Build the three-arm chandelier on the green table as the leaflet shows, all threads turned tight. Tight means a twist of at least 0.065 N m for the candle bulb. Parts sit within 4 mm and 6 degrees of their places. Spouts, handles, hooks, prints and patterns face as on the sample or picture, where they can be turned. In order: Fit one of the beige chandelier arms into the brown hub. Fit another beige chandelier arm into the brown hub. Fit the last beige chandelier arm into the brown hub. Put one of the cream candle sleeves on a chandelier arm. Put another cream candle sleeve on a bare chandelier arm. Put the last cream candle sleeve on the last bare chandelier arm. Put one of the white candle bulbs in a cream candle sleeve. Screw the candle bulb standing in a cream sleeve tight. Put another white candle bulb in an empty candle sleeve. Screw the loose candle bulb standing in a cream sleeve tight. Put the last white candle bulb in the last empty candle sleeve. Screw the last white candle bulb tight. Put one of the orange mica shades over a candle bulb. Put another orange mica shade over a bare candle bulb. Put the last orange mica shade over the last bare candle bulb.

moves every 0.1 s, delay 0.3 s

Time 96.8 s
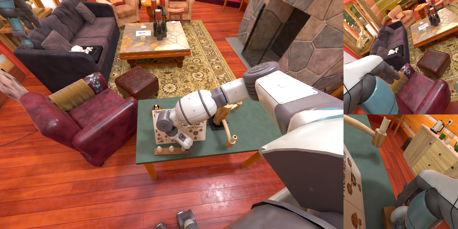C554 R519697330500600501582500442025t521535654i534581655m509580655e585585349 L397543354500600500541500409119t522514652i530370654m506370654e357566262

Rt501511497i499494498m500494498
hold
hold
R500492500
R501482500
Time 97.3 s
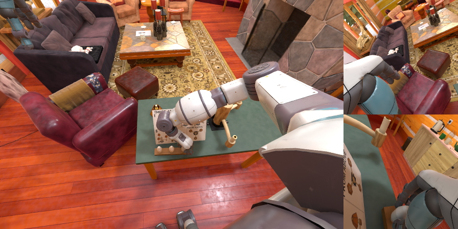C554 R519697330500600501582500442022t521537653i533580655m509578654e585585349 L397543354500600500541500409119t522514652i530370654m506370654e357566262

R507473501500497500500
R516469501500492500500
R527467502500489500500
R536468502500487500500e532472497
R542470503501486499500
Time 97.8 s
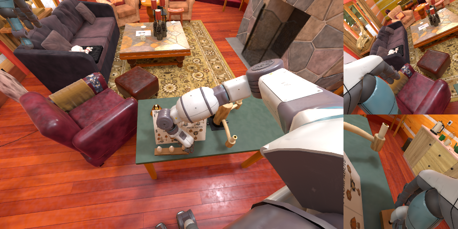C554 R520691330500600501583501444022t521537653i533580654m509578654e588581349 L397543354500600500541500409119t522514652i530370654m506370654e357566262

R544472504501486499500
R545473504500486499500
R546474504500486499500
R546475503501486498500
R547477503501486498500e543475473
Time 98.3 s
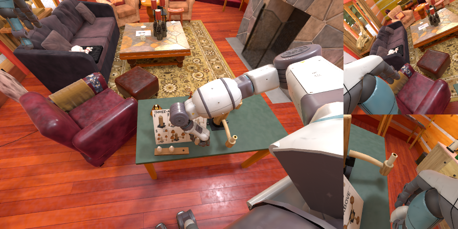C554 R541672332499600502595502467022t521537653i533580654m509578654e612564344 L397543354500600500541500409119t522514652i530370654m506370654e357566262

R548478504501486499500
R548479505501486499500
R549482503501487499500
R548484503501487499500
R543490503501489499500
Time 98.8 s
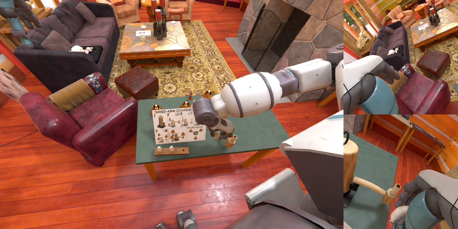C554 R563661333499600503600501491022t521537653i533580654m509578654e632554331 L397543354500600501541501409119t522514652i530370654m506370654e357566262

R535497502501491499500
R522506502500493499500
R510511502500496500500
R503509501
hold
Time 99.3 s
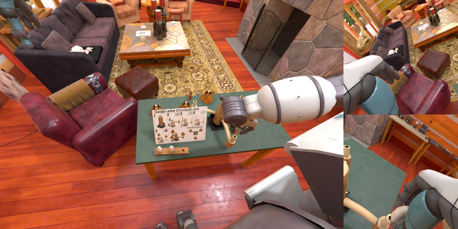C554 R587654335499600503599501514022t521537653i533580654m509578654e654546304 L397543354500600501541501409119t522514652i530370654m506370654e356566262

hold
hold
Rt500510498i500494499
hold
R500502500
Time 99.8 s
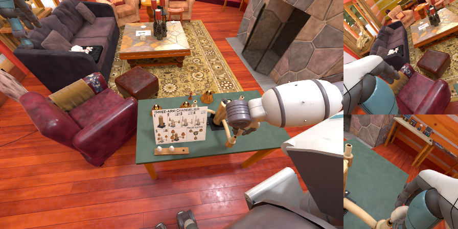C554 R589657335499600503599501517022t521537653i533580654m509578654e655546304 L397543354500600500541500409119t522514652i530370654m506370654e357566262

R500506499501500500500
R500507499
R500506499
R499505500
R499505500
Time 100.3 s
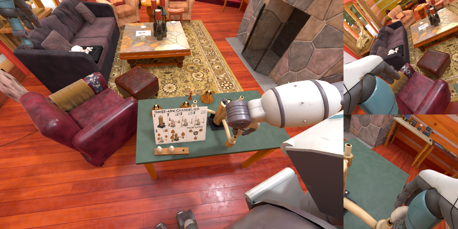C554 R589659335499600504599501516022t521536653i534579655m509578654e654547305 L397543354500600500541500409119t522514652i530370654m506370654e357566262

R500504500
hold
hold
R500500500
hold
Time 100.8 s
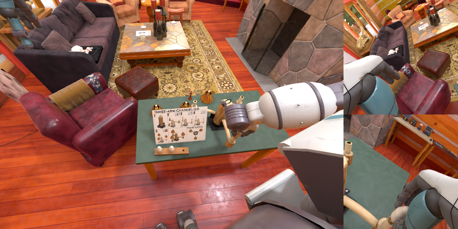C554 R589661335499600504599501516022t521536653i534579655m509578654e653547306 L397543354500600500541500409119t522514652i530370654m506370654e357566262

R500500501500508500500
R500501501500522500500t502511497
R499502501500536501500
R499501501500546501500e489500516
R500500502499552502500
R500500502499554502500
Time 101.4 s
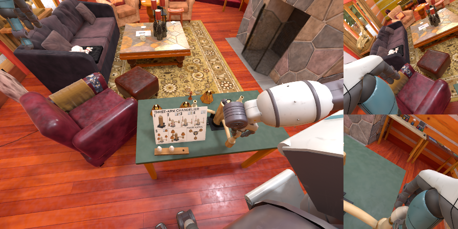C554 R589662335499600505600501495022t521536653i534579655m510578654e651548310 L397543354500600500541501409119t522514652i530370654m506370654e357566262

R500501501499555502500
R500501501499555502500
R501501502499555502500t501505499i499497499m500498499
R501501502500554502500t499500500i499500500m500500501
R501501501500550502500t500499500i500501500m500501500
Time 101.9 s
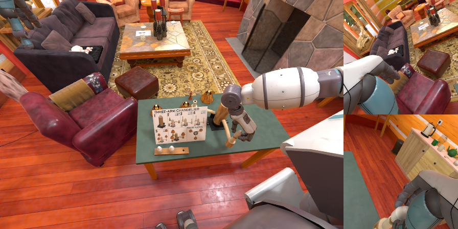C554 R589662335501600504552503415021t521537653i534579655m509578654e651547310 L397543354500600500541501409119t522514652i530370654m506370654e357566262

R501501501500543503500
R502501501500530502500t500499500i500501500m500501500
R501500501500514501500t500499500i500501500m500501500
Rt500495500i500505500m500506500
R500500500501500501500i500505500m500508500
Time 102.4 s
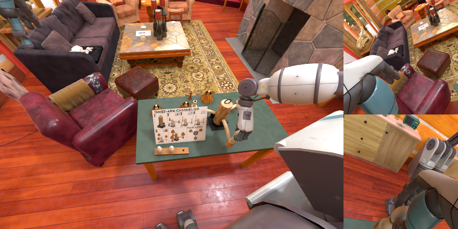C554 R589662336501600502467502406025t521535653i534581655m510579654e657544300 L397543354500600500541501409119t522514652i530370654m506370654e357566262

R500500500501492501500m500505500
R500500500500478500500t501499500
R499500499500463499500
R499500499500451498500e484506527
R498499499500445497500
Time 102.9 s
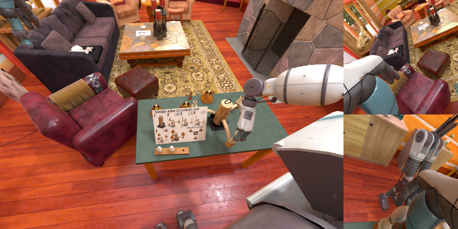C554 R589662336500600503469503405036t521530653i534586655m510587654e657544301 L397543354500600500541500409119t522514652i530370654m506370654e357566262

R499498500500442497500
R499500499500443497500
R500500499501443497500
R500500498501443497500e497500505
R500499498501444498500
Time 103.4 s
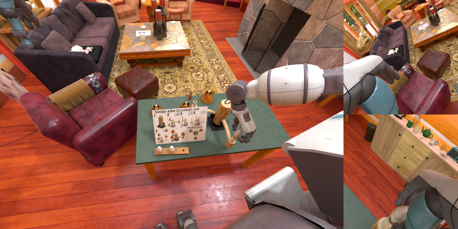C554 R589662335500600503548503412036t521530653i534586655m510587654e651547310 L397543354500600500541500409119t522514652i530370654m506370654e357566262

R500499499501444498500
R500500499501444498500
R500500498501448498500t500504500i500496500m499497500
R501499498501456498500t500505500i500494500m499495500
R501499498501469499500t500505500i500494500m500495500
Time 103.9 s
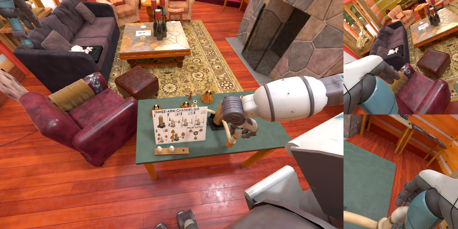C554 R589662335499600503600501508036t521530653i534586655m510587654e653547306 L397543354500600500541500409119t522514652i530370654m506370654e357566262

R500499499501485500500t500504500i500494500m500495500
Rt500503500i500499500m500495500
Rt500499500i499498499m500499500
Rt501503499i499496499m500500499
R500500500500508501500t501507498i499495499m500499499
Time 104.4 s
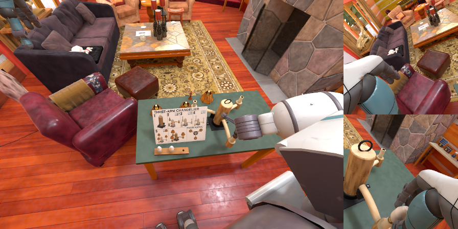C554 R588662335499600503580499560024t521535653i534580655m509580654e659545296 L397543354500600500541501409119t522514652i530370654m506370654e356566262

R500501500500523501500t501508498m500498499
R499501501500537501500t501508498i499494498m500497499
R498501501500548501500t501508498m500497499
R499501501499554501500t501509498i499493498m500497499
R499500501499556501500t502510498m500496499
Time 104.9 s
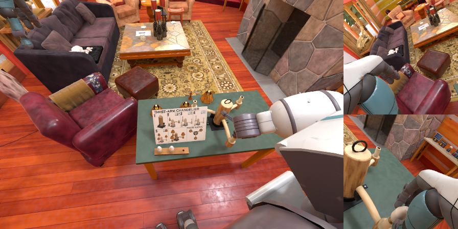C554 R589662335498600504591500541022t521537653i534579655m509579654e655547303 L397543354500600501541501409119t522514652i530370654m506370654e356566262

R499500501499557501500
R500501501499556502500
R500501502499556502500
R500501502499556502500
R500501502499557502500t501505499i500497499m500498499
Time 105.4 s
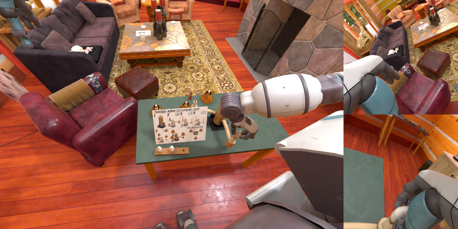C554 R589662335500600505584502445021t521537653i534579655m509578654e650548311 L397543354500600500541500409119t522514652i530370654m506370654e357566262

R501501501499557503500t500499500i500499500m500499500
R502501501500552503500i500501500m500501500
R502501501500544502500t500499500
R501501501500531502500i500501500m500502500
Rt500499500i500502500
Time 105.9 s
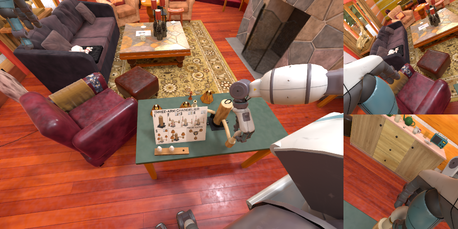C554 R589662335502600503506503400022t521536653i534579655m509578654e654546306 L397543354500600500541500409119t522514652i530370654m506370654e357566262

R501500501500504501500t500495500i500506500m500506500
Rt500494500
R500500500500492500500t501496500
R500500499500477500500m500502501
R499500499500463499500
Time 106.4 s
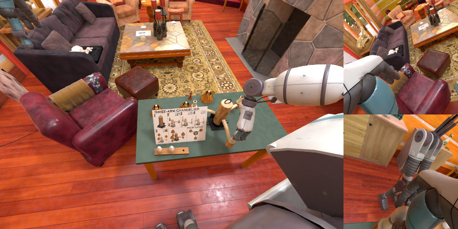C554 R589662336501600502460502408031t521532653i534584655m509583654e658543298 L397543354500600500541500409119t522514652i530370654m506370654e357566262

R498500500500452498500e484507527
R498500500500446498500
R499499501501439497500
R499499499501441497500
R499500498500444497500
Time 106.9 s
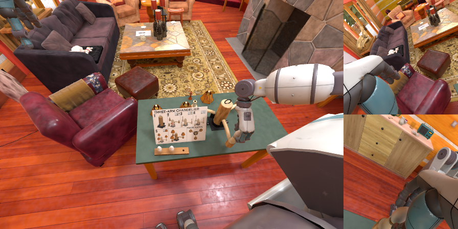C554 R589662335500600503505503400036t522530653i534586655m509586655e654546305 L397543354500600500541500409119t522514652i530370654m506370654e357566262

R500500498500444497500
R500500499501443498500
R500499499501443498500
R501499498501444498500
R501499499501449499500t500503501i499496500m500496500
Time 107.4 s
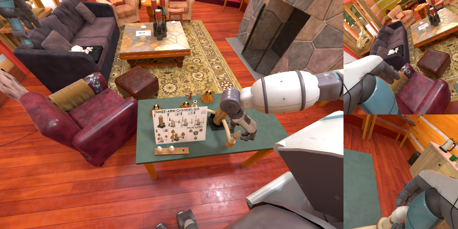C554 R589662335499600503594502467036t522530653i534586655m509586655e650549310 L397543354500600500541500409119t522514652i530370654m506370654e357566262

R500499499501456499500t500505501i499495500m500494500
R500499499502469499500t500505500i500495500m500494500
R500499499502485500500t500506500i500495500m500495500
Rt500503499i500499499m500499499
Rt500505499i500498499m500498499
